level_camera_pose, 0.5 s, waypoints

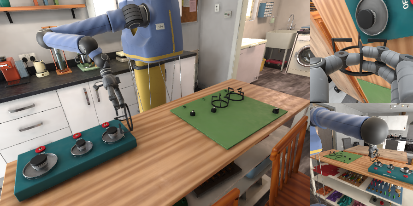R -202 403 726, 30 79 -54, -2 57 82, 0, tips 0 -11 157, 15 9 159, -15 10 159. Base. Camera 584, -3 47 88, 100 7 0
R449601431530579446498557582000t500500500i500500500m500500500 B500500500

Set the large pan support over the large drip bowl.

R455592424519594472496529596000t500517488i500486493m500485491
